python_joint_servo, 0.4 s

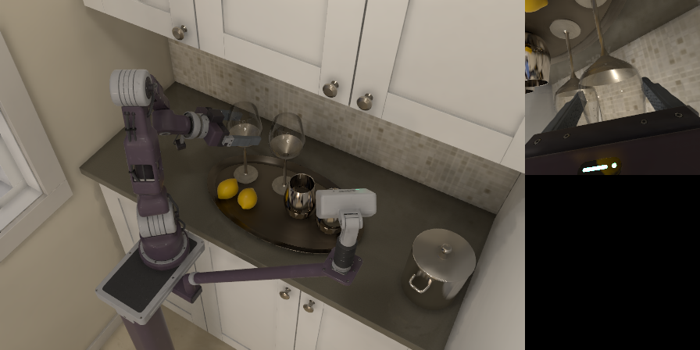R joints -42 9 -13 137 82 -48 -38, 479 -16 1114, 77 -43 -48, 49 87 0, 98. Camera -377 -590 2116, 56 34 -76, 52 -85 0
arm.servo_j([-0.741, 0.158, -0.235, 2.400, 1.434, -0.834, -0.664])
arm.gripper.move(0.098)

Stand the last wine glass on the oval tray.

arm.servo_j([-0.743, 0.175, -0.233, 2.400, 1.431, -0.842, -0.643])
arm.gripper.move(0.110)
